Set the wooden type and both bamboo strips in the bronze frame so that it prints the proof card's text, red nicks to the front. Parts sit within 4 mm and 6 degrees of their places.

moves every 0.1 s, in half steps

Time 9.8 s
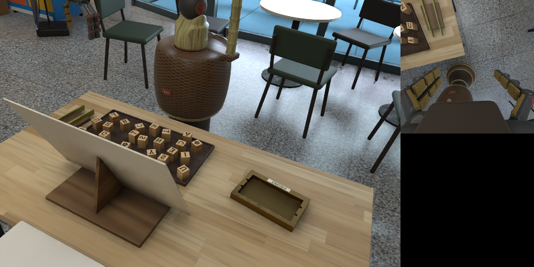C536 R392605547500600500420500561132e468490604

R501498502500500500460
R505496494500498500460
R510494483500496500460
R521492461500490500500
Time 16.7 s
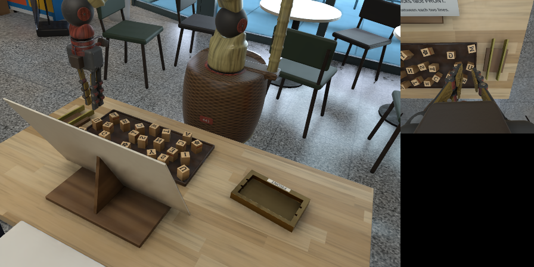C536 R419632473502600500409502541024e484508532

R419544537501512504500
R433534530499510503500
R450526523499508503500
R467516516499506503500
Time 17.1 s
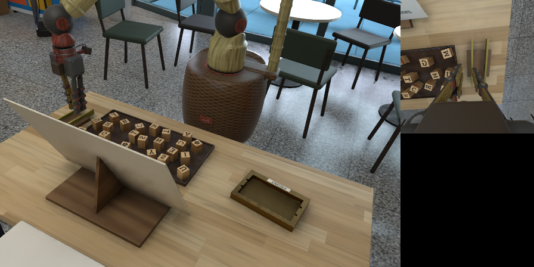C536 R402642480501600500413501549024e473515531

R482508510
R493500505
R501498502501500502500
hold
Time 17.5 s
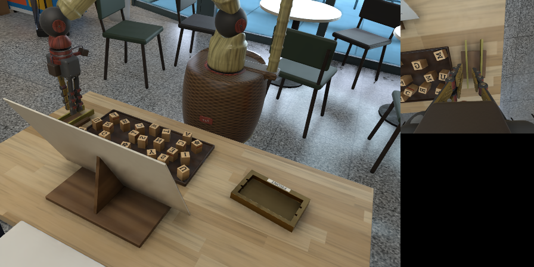C536 R398644482500600500414500550024e471517532

hold
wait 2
R504496499
R506494498
hold
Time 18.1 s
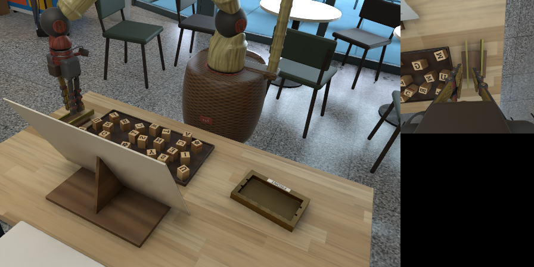C536 R398644481500600500414500550024e472517531

hold
hold
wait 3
R504512502
R503530505
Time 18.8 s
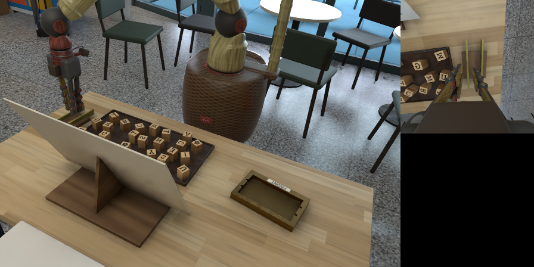C536 R398644481500600500414500550024e471517531

R503544505
R501544502
R501532502
R504516502
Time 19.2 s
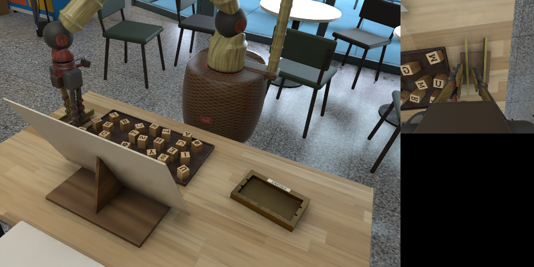C536 R398654482501600500414500550024e468522529

R504502502
hold
hold
R500496500500500500476
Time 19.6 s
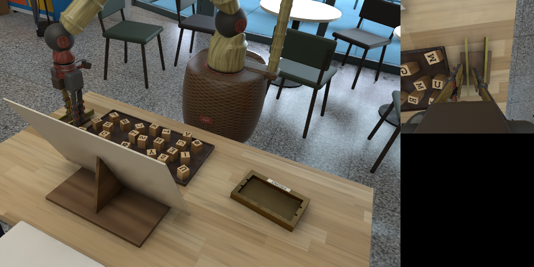C536 R398655482500600500414500550024e468522529

hold
R503496501
hold
hold
